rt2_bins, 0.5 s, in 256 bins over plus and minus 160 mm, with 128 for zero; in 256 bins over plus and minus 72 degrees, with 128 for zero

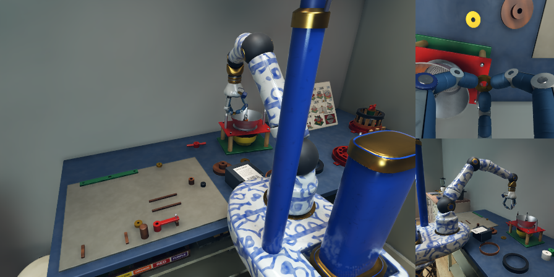R 565 -61 233, -1 0 -100, 50 87 0, 19, tips 0 -19 132, 15 9 132, -15 9 132. Base. Camera -413 479 686, 82 -34 -47, -39 -92 0

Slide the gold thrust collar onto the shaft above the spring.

0 173 59 157 128 128 128 247 128 128 128 128 128 128 128 128 128 128 128 128
